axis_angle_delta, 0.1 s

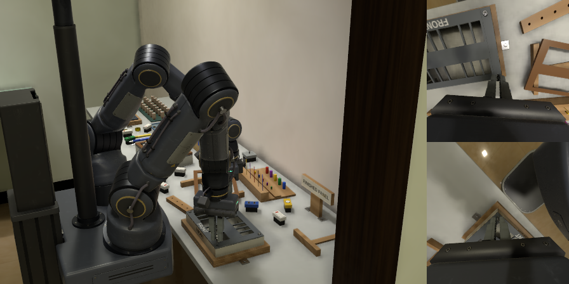R 275 -184 842, 0 0 -100, -77 64 0, 7. L 405 20 841, 0 0 -100, 26 96 0, 7. Base. Camera -200 -1285 1576, 37 86 -36, 92 -40 -2

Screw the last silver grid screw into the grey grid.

right position: 0.0 0.0 -0.6; gripper: 0.0
left position: 0.0 0.0 -0.5; gripper: 0.0
base: 0.0 0.0 0.0
